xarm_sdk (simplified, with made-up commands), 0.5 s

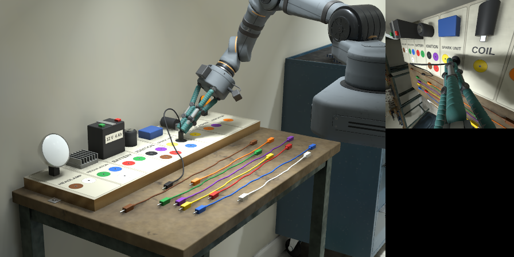R 619 -160 69, 31 62 -72, 61 -71 -35, 7. Base. Camera -179 1340 585, 44 -85 -29, -89 -46 1
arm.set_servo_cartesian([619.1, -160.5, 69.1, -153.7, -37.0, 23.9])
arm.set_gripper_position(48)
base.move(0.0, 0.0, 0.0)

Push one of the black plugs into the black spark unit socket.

arm.set_servo_cartesian([619.5, -158.6, 65.0, -154.7, -35.7, 24.8])
arm.set_gripper_position(0)
